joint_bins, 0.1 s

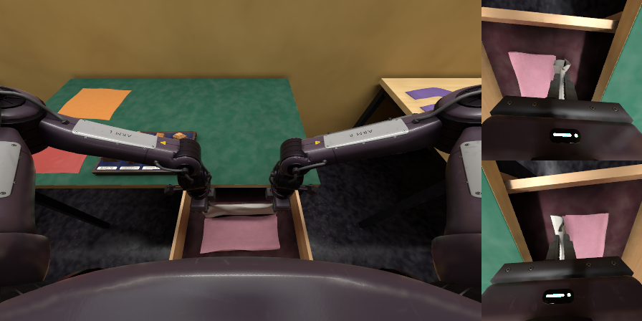R joints 96 33 -125 117 -59 -9 80, 362 -127 775, 0 0 -100, -100 0 0, 8. L joints 96 33 -125 117 -59 -10 80, 360 130 774, 0 0 -100, 100 0 0, 8. Torso joints 688. Base. Head 0 54. Camera 128 0 1389, 58 0 -82, 0 -100 0

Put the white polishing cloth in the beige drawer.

126 128 127 129 129 125 129 9 126 128 127 129 129 125 129 12 128 128 128 128 128 128
